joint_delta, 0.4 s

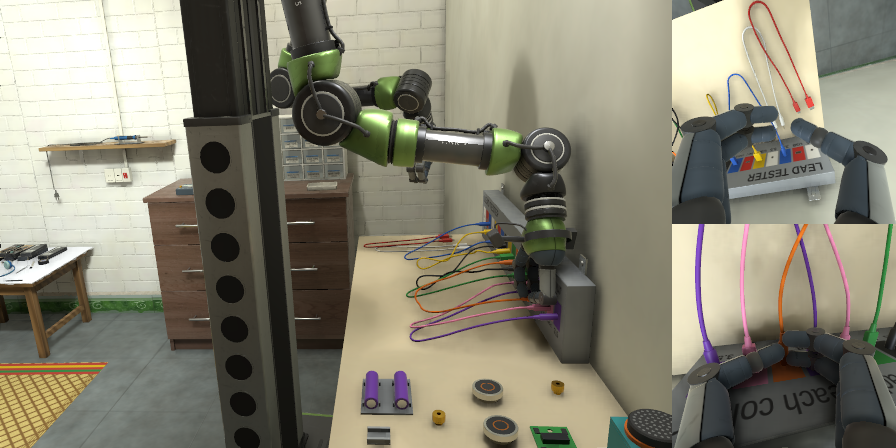R joints -2 2 80 -29 -82 -96, 459 -237 857, -8 18 -98, -18 96 19, 0, tips 0 -8 126, 12 7 130, -12 9 130. L joints -21 -31 125 -40 -98 -86, 262 224 963, 0 0 -100, 23 97 0, 13, tips 0 15 129, 12 -14 131, -12 -15 131. Torso joints 801. Base. Camera 320 -1067 1225, -21 94 -27, 98 20 -5

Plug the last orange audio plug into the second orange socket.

R495527471496484506507t500496500i500504500m500503500 L503503498500501497498t500500500i500501501m500501501 B500500500
